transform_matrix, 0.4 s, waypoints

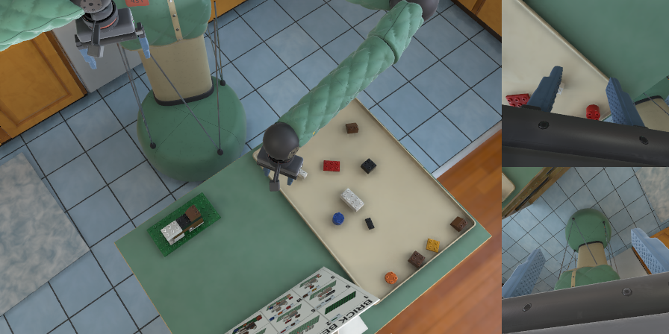R 489 -81 450, 0 0 -100, 0 -100 0, 110. L 711 236 99, 1 -1 -100, -60 -80 0, 57. Camera 1204 79 1335, -40 7 -91, 22 97 -3
right matrix: 1.000 0.000 0.005 0.489 0.000 -1.000 0.000 -0.081 0.005 0.000 -1.000 0.450; gripper: 0.110
left matrix: 0.797 -0.604 0.007 0.711 -0.604 -0.797 -0.006 0.236 0.009 0.001 -1.000 0.099; gripper: 0.057

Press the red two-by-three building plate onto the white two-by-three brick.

right matrix: 1.000 0.000 0.005 0.490 0.000 -1.000 -0.001 -0.081 0.005 0.001 -1.000 0.450
left matrix: 0.948 -0.320 0.001 0.684 -0.320 -0.948 -0.003 0.390 0.002 0.002 -1.000 0.068
